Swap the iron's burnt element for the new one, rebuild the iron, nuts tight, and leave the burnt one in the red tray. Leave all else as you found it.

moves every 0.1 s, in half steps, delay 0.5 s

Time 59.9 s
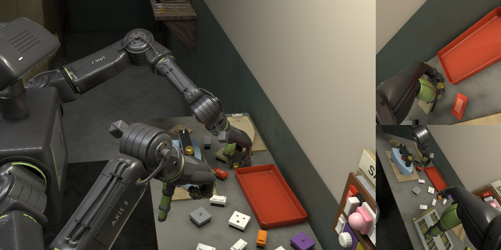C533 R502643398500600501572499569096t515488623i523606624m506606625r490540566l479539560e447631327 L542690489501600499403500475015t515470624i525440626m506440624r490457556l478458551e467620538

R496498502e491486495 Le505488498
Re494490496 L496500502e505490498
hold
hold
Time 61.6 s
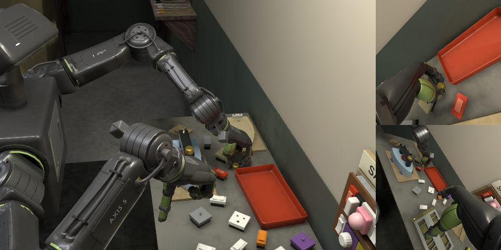C533 R502643398500600501572500569096t515488623i523606624m506606625r490540566l479539560e445627326 L542690489500600499403500475019t514472625i525439626m506437624r490457556l478458551e468615537

L493406499500518500500e476466510
L485422496500536500500l500500503
R499496503 L479444492500560500500r500500502
L471468489498580501500
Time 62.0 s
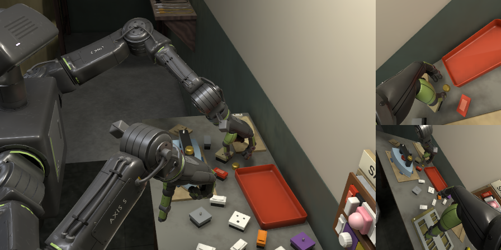C533 R502643398500600501572500569096t515488623i523606624m506606625r490540566l479539560e445627326 L542677489500600499403500475036t514479625i524428626m506429625r490459560l478460555e465608538

L467488488498592501500r500499501
L467496488499598498500r500499501e497552543
L468498486499600498500e507556525
L468498486498600501500e518556505
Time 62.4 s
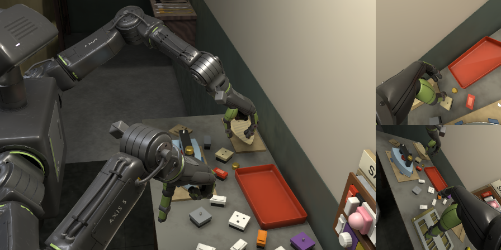C533 R502643398500600501572500569096t515488623i523606624m506606625r490540566l479539560e445627326 L540660488500600500401500489035t515478625i524428626m506428625r490461564l478461558e461603541

L466500487498598501500e526552489
L466500487499598498500e535540469
L466500487499600498500e537532455
L466498487500600500500e541520438
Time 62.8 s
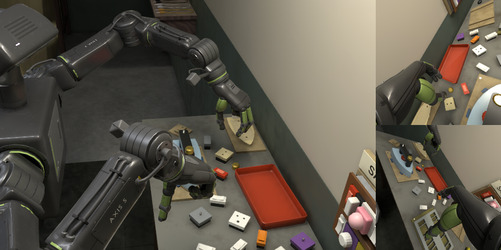C533 R503643399500600501572500569096t515488623i523606624m506606625r490540566l479539560e445627326 L533655485500600500420500560035t515478625i524428626m506428625r490460566l478461559e459615553

L466498487500600500500e539514428
L466500487500600500500e538506418
L466498487500598500500e532498414
L466498487502596499500e526494414
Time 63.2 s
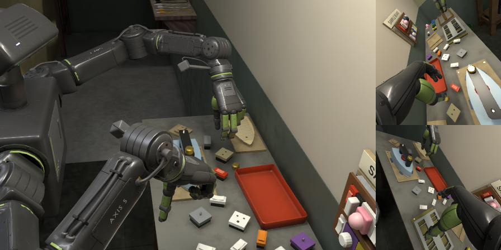C533 R503643398500600501572500569096t515488623i523606624m506606625r490540566l479539560e445627326 L527656482500600499473501596035t515478625i524428626m506428625r490460566l478461559e463622550

L471498489502582499500e514480428
L476498491502566499500e499452444
L480498494501558497500e489428446
L480498494502556499500e483422436
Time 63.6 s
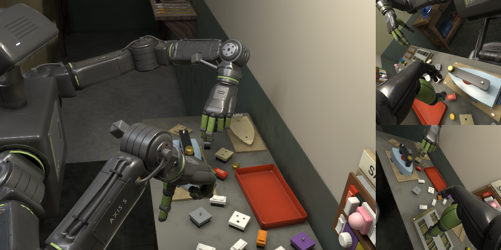C533 R503643398500600501572500569096t515488623i523606624m506606625r490540566l479539560e445627326 L519656478500600498554502584035t515478625i524428626m506428625r490460566l478461559e473625531

L480496494500556500500e479424426
L480498494500556500500e473434424
L481498495500556500500e474452431
L479498496500558500500e477464449
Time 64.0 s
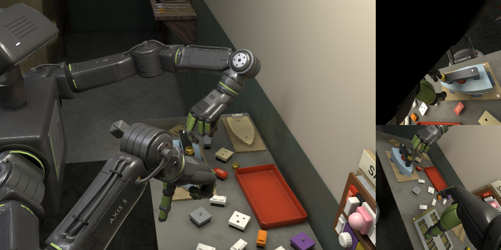C533 R503643398500600500572500569096t515488623i523606624m506606625r490540566l479539560e445627326 L513656475500600498592500540035t515478625i524428626m506428625r490460566l478461559e474616518

L479500496500556500500e483478472
L484506498500540500500e494492492
L490510498500522500500e502502499
L496506500
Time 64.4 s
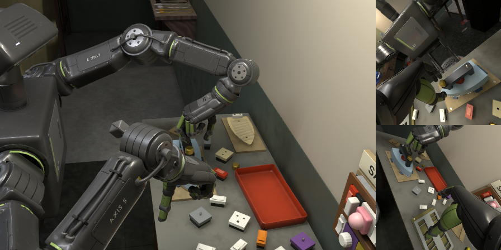C533 R502643398500600501572500569096t515488623i523606624m506606625r490540566l479539560e445627326 L509656473501600499600499498035t515478625i524428626m506428625r490460566l478461559e468602502

hold
hold
L496500502
L497510503
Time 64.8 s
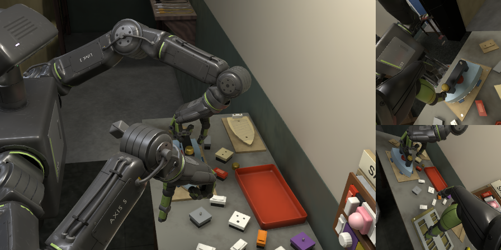C533 R502643398500600501572500569096t515488623i523606624m506606625r490540566l479539560e446626326 L506657472501600499593498463035t515478625i524428626m506428625r490460566l478461559e466598500

L499522503
L499526503e511518510
L498524501498500501500e510520513
L496514502
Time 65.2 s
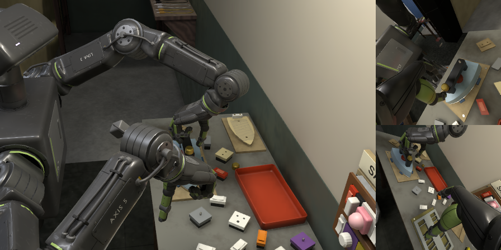C533 R503643398500600501572500569096t515488623i523606624m506606625r490540566l479539560e445626326 L505657471501600499592499462035t515478625i524428626m506428625r490460566l478461559e467599500

hold
hold
hold
L499498503500498500500t500494500i500506500m500505500
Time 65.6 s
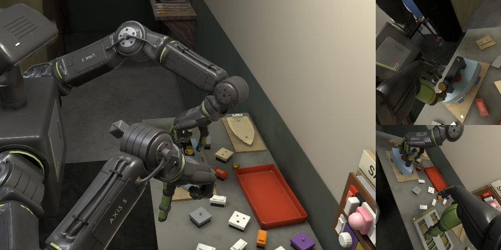C533 R503643398500600501572500569096t515488623i523606624m506606625r490540566l479539560e445626326 L506663472501600499592499462035t515478625i524428626m506428625r490460566l478461559e469602502

L499500503500496500500e505508507
L498500501500494500500i500506500m500505500e507512510
L498500501500494500500t500495500i500506500m500505500e503510507
L498498501499494498500t500496500i500506500m500505500e503508507
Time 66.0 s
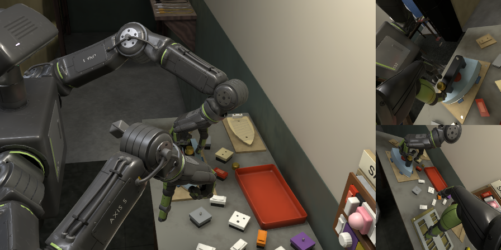C533 R502643398500600501572500569096t515488623i523606624m506606625r490540566l479539560e445627326 L505663471501600499592499462035t515478625i524428626m506428625r490460566l478461559e469602502

Lt500496500i500506500m500505500e504508509
L497498503500496500500t500499499i500502499m500501499
L499498503500492500500t500492497i499505498m500503498r500500499l501500499e505510507
L498498501500482500500t501485495i499507497m500506497r500500497l501500497e508516514
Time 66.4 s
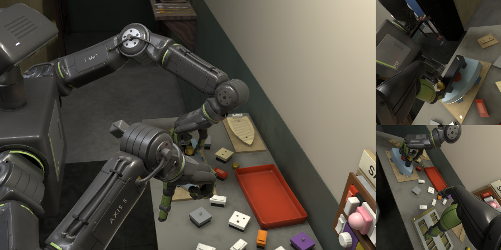C533 R503643399500600501572500569096t515488623i523606624m506606625r490540566l479539560e445626326 L506664471501600499594499465022t515472625i524435626m506435625r490460566l478461559e470604504

L498498501500470500500t502481494i498509497m500509496e509520525
L498496501500448500500t502483495r500500497l501500497e510530544
L498496501500428500500i498509497r500500497l501499497e508538564
L496496502500418500500r500500497e502534575
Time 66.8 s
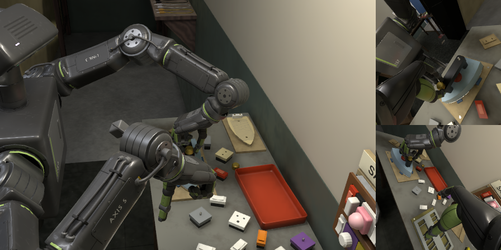C533 R502643398500600501572499569096t515488623i523606624m506606625r490540566l479539560e445626326 L505664472501600499595499469019t515471625i524438626m506437625r490460566l478461559e470605505

L498496501500420500500r500500497l500500498e496530576
L498496501500438500500r500500497l500500498e494526562
L498496501500460500500
L498496501500480500500
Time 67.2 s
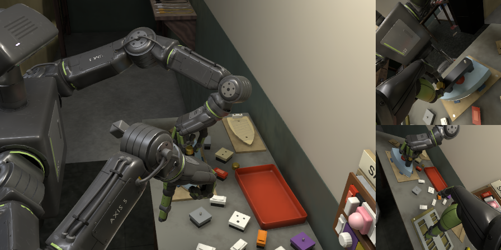C533 R503643399500600501572500569096t515488623i523606624m506606625r490540566l479539560e445627326 L506664472501600499600499507015t515468624i524438625m506437625r490460562l479461555e473612516

Lt503484495r499499498l500499499
hold
hold
L496498502498488501500m499507497r500499499l500499499
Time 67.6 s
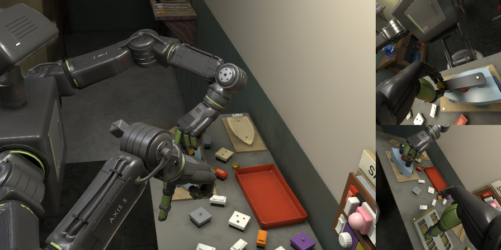C533 R503643399500600501572500569096t515488623i523606624m506606625r490540566l479539560e445627326 L506664472501600499586500551015t515468624i524438625m506437625r491460559l479460553e471617529

L496498502498472501500e493508529
L496498502500450500500t502485496r500498499e484518553
L496498502500428500500m500506498e477516567
L496498502500414500500i499508497
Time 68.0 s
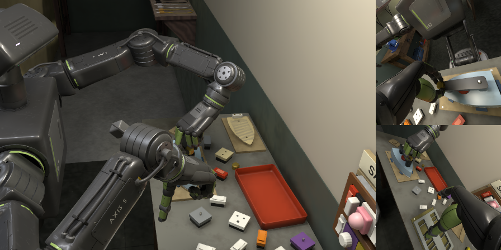C533 R503643398500600501572500569096t515488623i523606624m506606625r490540566l479539560e445627326 L506664472501600499584500554016t516468624i524438625m506438625r490459557l479459552e471617530

L498498501500406500500
L498498501500402500500e445464564
L498498501500402500500
L498498501498406501500e446432526
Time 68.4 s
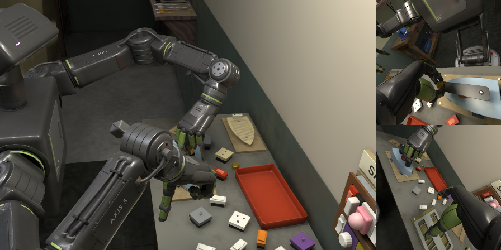C533 R503643399500600501572500569096t515488623i523606624m506606625r490540566l479539560e445627326 L506664472500600499565500576015t516469624i524438625m505438624r490458556l478458551e469618536

L498498501498408501500
L498498501498412501500e450398472
L497498499500418500500t501487496
L497498499500422500500e450374395
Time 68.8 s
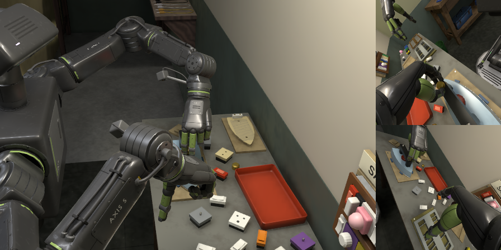C533 R502643398500600501572500569096t515488623i523606624m506606625r490540566l479539560e445627326 L506664472501600500491500600015t516468624i524438625m506438625r490457556l478458551e457612553

L497498499499422503500
L498498501499420503500
L499496503500420500500e446430338
L499496503502422499500e467466381
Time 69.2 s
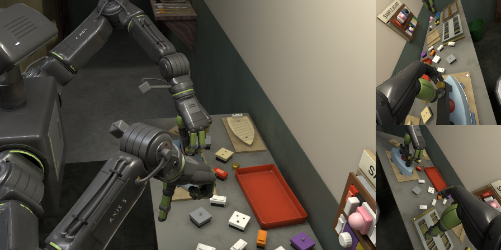C533 R502643398500600500572500569096t515488623i523606624m506606625r490540566l479539560e445627326 L506663472501600500432501573015t515468624i524438625m506438625r490457556l478458551e446590548

L499498503502420499500e496494432
L499498503500412500500e522510466
L501498502500404500500e545524483
L501498502500402500500e562538488
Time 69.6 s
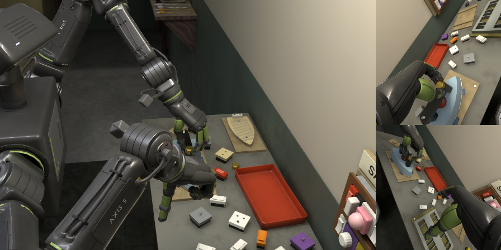C533 R503643398500600501572500569096t515488623i523606624m506606625r490540566l479539560e445627326 L506663472501600499403501524015t515468624i525438625m506437625r490457556l478458551e434569516

L501496502500400500500t503486496i498508498e574548494
L501496502501400502500e582560497
L501498502501402502500e582572499
L500498500500402500500e580582502
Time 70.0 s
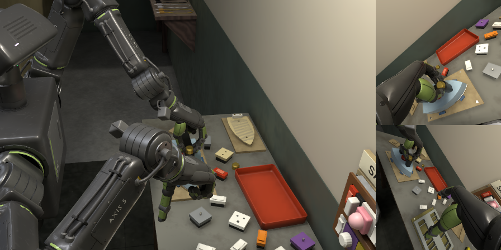C533 R502643398500600501572500569096t515488623i523606624m506606625r490540566l479539560e446626326 L506663472501600499405501468015t515468624i525438625m506438625r490457556l478458551e435569507

L500496500500402500500e577590506
L500498500500402500500e569596509
L501498502500408500500e553586505
L497498503499422503500e516530482
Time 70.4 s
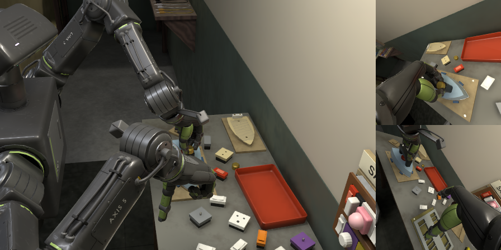C533 R502643398500600501572500569096t515488623i523606624m506606625r490540566l479539560e446627326 L505664471501600499461499408015t516469624i524438625m506438625r490457556l478458551e454583505

L495500504499434503500e480470445
L495498502500446500500e468456433
L497496503499460498500e476472445
L499498503499474498500t500486495i498509497e487488464
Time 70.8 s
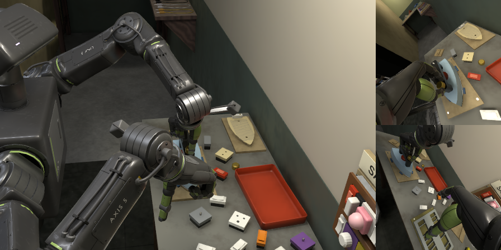C533 R503643399500600500572500569096t515488623i523606624m506606625r490540566l479539560e445626326 L506664471501600499532499405015t516468624i524438625m506437625r490457556l478458551e469602507

L499498503
L499498503498498501500
hold
L499496503500500500500
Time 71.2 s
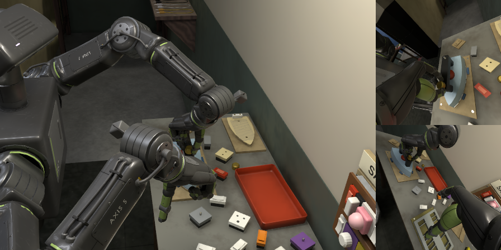C533 R502643398500600501572499569096t515488623i523606624m506606625r490540566l479539560e445627326 L505664471501600499568499426015t516469624i524438625m506438625r490457556l478458551e464596495

hold
hold
L497490503500510500500t501493498i499504499m500503499
L497484503500524500500t501500500i500501500m500501500e498494510
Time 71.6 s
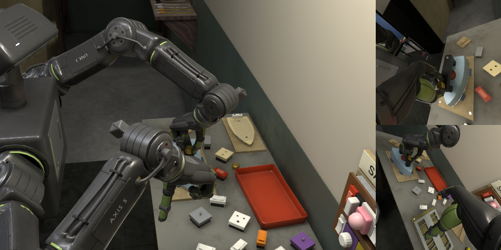C533 R503643398500600501572500569096t515488623i523606624m506606625r490540566l479539560e446626326 L506664471501600498571498430015t515469624i524438625m505438625r490457556l478458551e464595494

L496482502499542498500t500502500i500498500m500498500e502496525
L496486502499558498500t500504500i500496500m500496500e505500537
L498492501500576500500t499509500i500489500m500491500r500501502l500501501e512510552
L498498501500590500500t499508500i500491500r500503503l501503503e518522566
L500498500499596498500t500505500m501495500r500502506l500502505
L501498502499596498500e481474546
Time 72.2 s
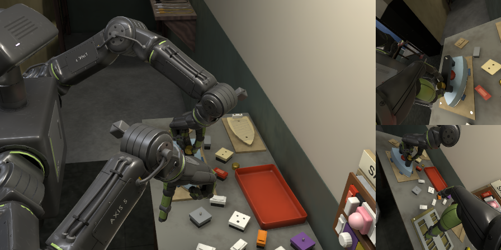C533 R503643398500600501572500569096t515488623i523606624m506606625r490540566l479539560e446627326 L505662471501600499562499422018t516470624i524438626m505437625r490457556l478458551e463594497

L498496501499598498500r500500503l500500502
L496498502499598498500r500500502l501499503
L497498503500596500500r500500502
L497498503500598500500r500500502l501500502
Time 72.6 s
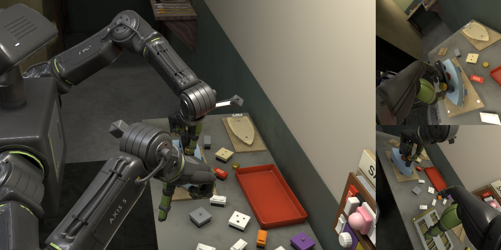C533 R503643398500600501572500569096t515488623i523606624m506606625r490540566l479539560e446627326 L505661472500600499506499400035t515478624i524428625m505429625r490459558l479461553e465596510

L498500501499598498500r500500502l500500501
L498500501499598498500r500500502l500501501
L496498502498596501500
L497498503498596501500e473542584
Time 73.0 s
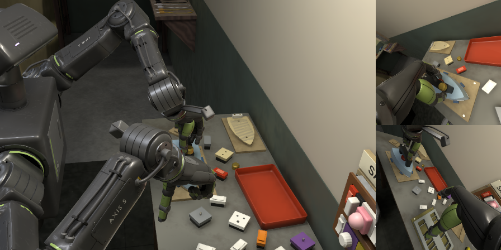C533 R502643398500600501572499569096t515488623i523606624m506606625r490540566l479539560e445626326 L505661472500600499444499417036t515479624i524428625m506428625r490460563l478461556e461592520

L499500503500594500500
L499500503500590500500
L499498503499588498500
L501498502497586499500
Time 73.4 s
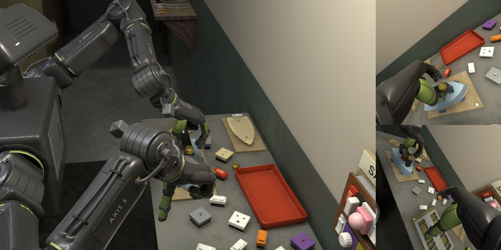C533 R502643399500600501572500569096t515488623i523606624m506606625r490540566l479539560e445626326 L506661472501600499403500477036t515479624i524428625m506428625r490460565l479461559e457597539

L501498502500588500500e526594515
L499498503500590500500e537604499
L498502505500594500500
L499500503499596498500
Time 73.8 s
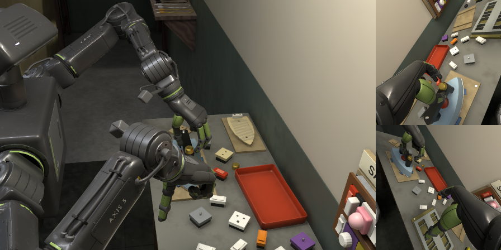C533 R502643398500600501572499569096t515488623i523606624m506606625r490540566l479539560e445627326 L506660472500600500415500553036t515479624i524428625m506428625r490460566l479461559e453610557

L497500499499598498500
L497498499499600498500
L498498501499600498500
L498498501502598499500e541494414
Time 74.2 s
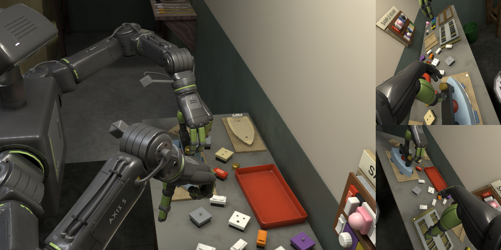C533 R503643398500600501572500569096t515488623i523606624m506606625r490540566l479539560e445627326 L506660472499600499467500594036t515479624i524428625m506428625r490460566l479461559e459628557

L498498501502598499500e535474410
L498498501501600497500e525456413
L497498503501594497500e515442419
L497498503502582499500e500420426
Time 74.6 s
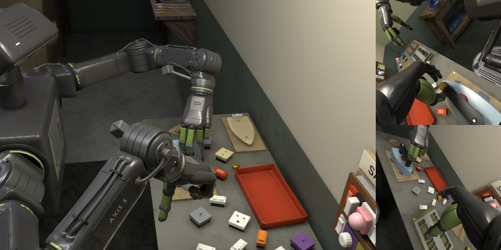C533 R503643398500600501572500569096t515488623i523606624m506606625r490540566l479539560e445627326 L506661472500600498540502592036t515479624i524428625m506428625r490460566l479461559e469634543

L498498501500572500500e489406424
L499498503499568498500e481410423
L500502504499568498500e479432428
L500506504499556498500e487464451
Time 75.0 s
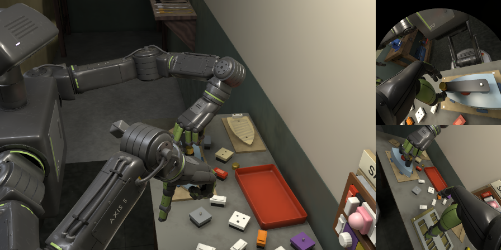C533 R503643398500600500572500569096t515488623i523606624m506606625r490540566l479539560e445627326 L505661472500600498591501541036t515479624i524428625m506428625r490460566l479461559e475626525

L499512503500538500500
L499510503500522500500
hold
hold
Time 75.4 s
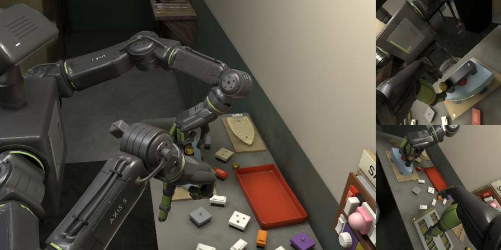C533 R502643398500600501572500569096t515488623i523606624m506606625r490540566l479539560e445627326 L505661471501600499599499487036t515479624i524428625m506428625r490460566l479461559e471608509

L496498502
hold
Lt500495500i500505500m500505500
L496500502500498500500
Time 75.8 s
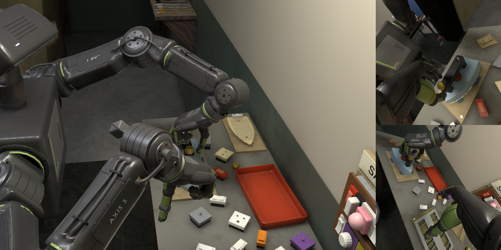C533 R503643399500600500572500569096t515488623i523606624m506606625r490540566l479539560e446626326 L506663472501600499592499462036t515479624i524428625m506428625r490460566l479461559e471607506

L496502502500496500500i500505500m500505500
L496502502500494500500t500496500i500505500m500505500
L498500501500494500500i500505500m500505500
L498498501500494500500t500497500i500505500m500505500
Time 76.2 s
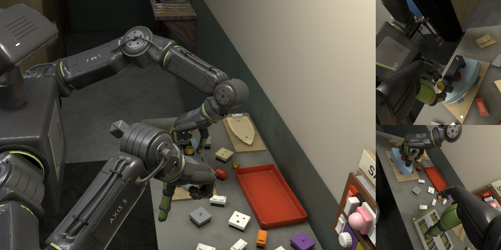C533 R503643398500600501572500569096t515488623i523606624m506606625r490540566l479539560e445627326 L505663472501600499592499462034t515478624i524429625m506429625r490460566l479461559e471607506

L498498501500492500500t500496500i500505500m500503500
L498498501499484498500t500496500i500503500m500500499e506514515
L498498501499470498500t499500500m500502499
L497498503500446500500t500495498i499505498m500505498r500500499e505520537
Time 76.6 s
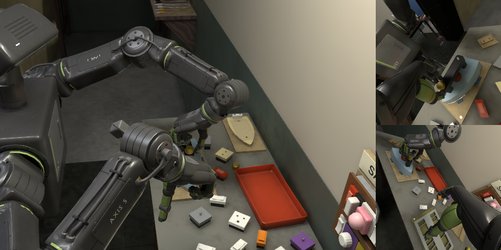C533 R503643398500600501572500569096t515488623i523606624m506606625r490540566l479539560e445627326 L505664472501600499594499466022t515472624i524436625m506436626r490460566l479461559e471607507

L496498502500424500500t501490497i498507498m500507498r500500497l501500497e505524557
L499498503498410501500e500530579
L499498503498402501500t502489497r500500497e494534592
L499498503500398500500t502489497i499507498m499506498r500500497l501499497e481534602
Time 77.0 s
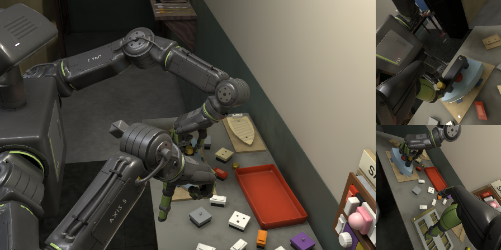C533 R503643398500600501572500569096t515488623i523606624m506606625r490540566l479539560e445626326 L505664472501600499598499479018t515470625i524438626m506437625r490460566l479461559e472609510

L498498501500398500500t502487496m499507497e474528599
L498498501500398500500t502486496i499508497r500500497
L499496503500398500500r500500497l500500498
L499496503500400500500t501486496i498508497l500500498e445466570
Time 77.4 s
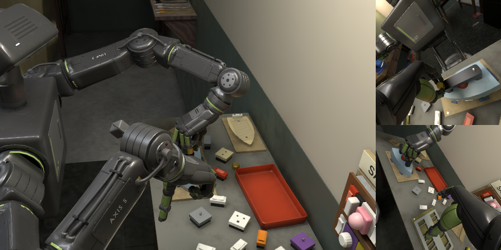C533 R503643399500600501572500569096t515488623i523606624m506606625r490540566l479539560e445626326 L505664472501600499594500533016t515470624i524439626m507438625r490460563l479461557e472613521

L498498501500400500500r500499498
L498496501499402498500l500499499e441434535
L498496501497404499500
L498496501498410501500m500506498r499499499l500499499e446398478
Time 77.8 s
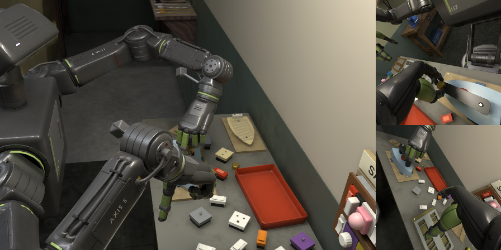C533 R503643399500600501572500569096t515488623i523606624m506606625r490540566l479539560e445627326 L506663472501600500536500593015t516469624i524439625m506439625r490460559l479460554e464617546

L497496499500416500500
L497496499500420500500
L497496499498424501500r500499499l500499499e442376364
L497496499498424501500e440392334
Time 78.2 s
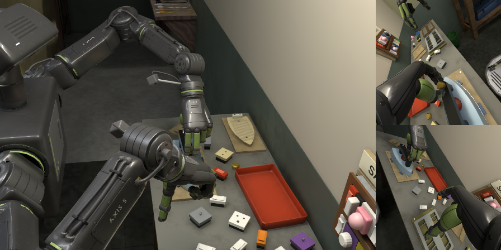C533 R502643398500600501572500569096t515488623i523606624m506606625r490540566l479539560e445627326 L506663472501600500463501593015t515469624i524439625m506439625r490459558l479459552e452604554

L498496501500426500500e451432353
L498496501500432500500e469466394
L498496501500436500500e486486428
L498498501501426502500e504500450
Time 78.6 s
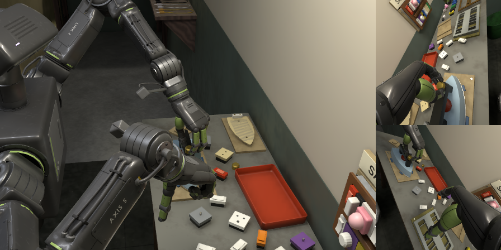C533 R503643399500600500572500569096t515488623i523606624m506606625r490540566l479539560e445627326 L506663472501600500417501556015t515469624i524439625m506439625r490458557l478459551e440577534

L500498500501410502500e525512467
L500498500500402500500e548526481
L500496500500400500500e565538489
L500496500500400500500e576552493
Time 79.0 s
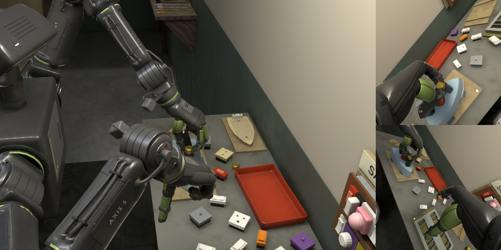C533 R502643398500600501572500569096t515488623i523606624m506606625r490540566l479539560e446626326 L506663472502600499400502508015t515469624i524439625m506439625r490458556l478458551e432567510

L500498500500400500500e583564496
L500498500500400500500e585574500
L500498500498400501500e584584502
L500498500498400501500e577592506
